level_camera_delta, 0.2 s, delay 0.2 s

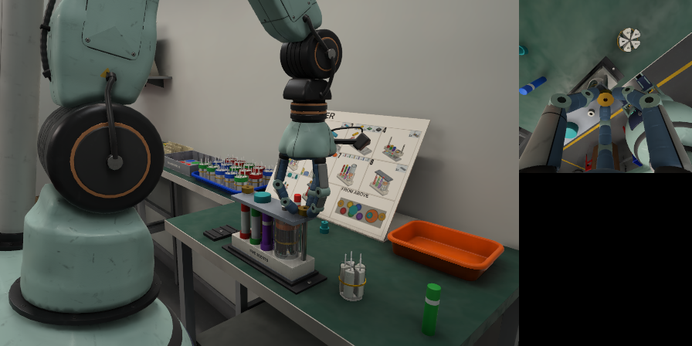R 81 218 611, 0 100 0, -57 0 -82, 23, tips 0 -19 147, 17 10 147, -17 9 147. Base. Camera 360, 0 25 97, 100 0 0

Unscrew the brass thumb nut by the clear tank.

R500500500500399499483t500510496i489494495m512494494
